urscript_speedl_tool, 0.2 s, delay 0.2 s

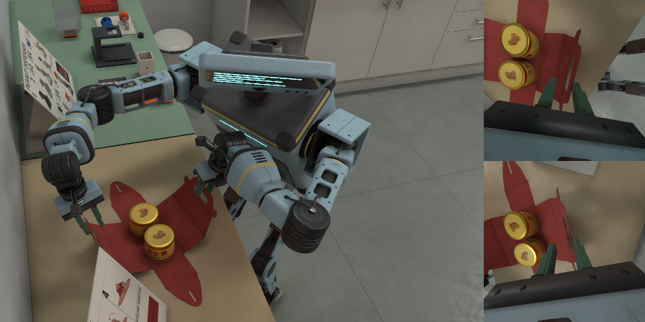R -289 1107 870, 29 96 -8, -81 20 -56, 31. L -3 1107 1027, -29 95 8, 81 20 56, 31. Base. Camera 1249, 7 69 72, 100 -10 0

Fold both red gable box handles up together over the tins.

speedl(in_tool([0.002, -0.202, -0.026, 0.21, 0.42, 0.10]), a=5) # right
rq_move(69) # right
speedl(in_tool([0.004, -0.201, -0.026, 0.22, 0.41, 0.08]), a=5) # left
rq_move(69) # left
set_base([0.000, 0.000, 0.00])
